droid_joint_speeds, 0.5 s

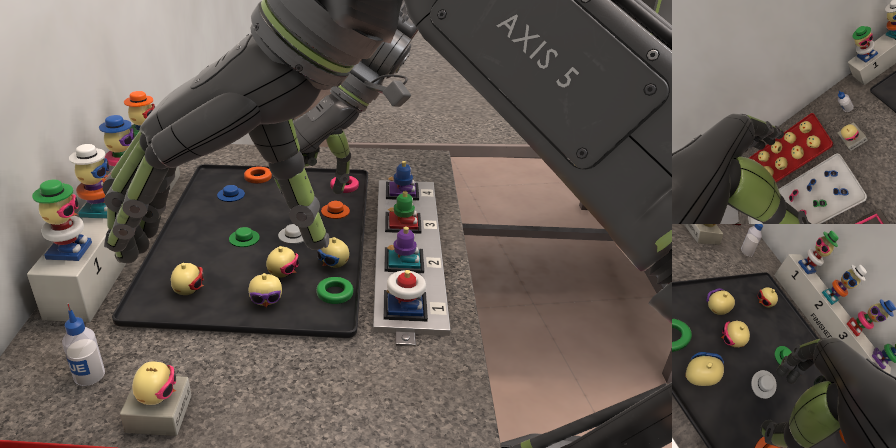R joints 94 49 -111 113 52 -48 59, 490 -149 77, 0 0 -100, 92 39 0, 52, tips 15 13 124, 24 80 125, 6 80 126, -10 40 66, -21 39 59. L joints 89 64 -61 108 73 -89 40, 498 308 302, 0 0 -100, -100 0 0, 96, tips 15 12 123, 21 -106 124, 4 -106 125, -13 -107 122, -28 -104 102. Torso joints 401. Base. Camera 398 653 530, 7 -84 -54, -100 -8 0

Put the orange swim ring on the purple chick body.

[0.09, 0.11, -0.12, -0.55, 0.51, 0.32, -0.63, 0.46, 0.000, 0.000, 0.000, 0.000, 0.000, 0.000, 0.000, 0.000, 0.000, 0.000, 0.000, 0.000, 0.000, 0.000, 0.000, -0.03, -0.02, 0.06, -0.01, -0.01, -0.04, -0.01, 0.00, 0.000, 0.000, 0.000, 0.000, 0.000, 0.000, 0.000, 0.000, 0.000, 0.000, 0.000, 0.000, 0.000, 0.000, 0.000, -0.005, 0.000, 0.000, 0.000]
